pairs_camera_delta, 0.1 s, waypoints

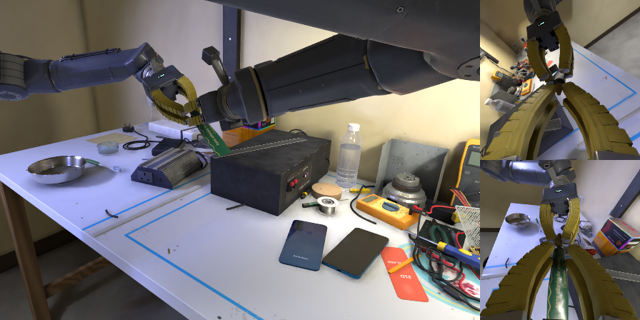R -91 -102 737, -52 2 85, 82 -28 50, 22. L -112 -106 771, 60 64 -48, -80 51 -33, 8. Camera 409, 2 -93 -36

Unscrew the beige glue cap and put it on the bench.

R: position x=+1 y=+0 z=+0 rotation rx=+0.2 ry=+0.2 rz=+0.1 grip=-6 | L: position x=-7 y=+2 z=-5 rotation rx=-22.1 ry=-23.7 rz=+17.8 grip=-8
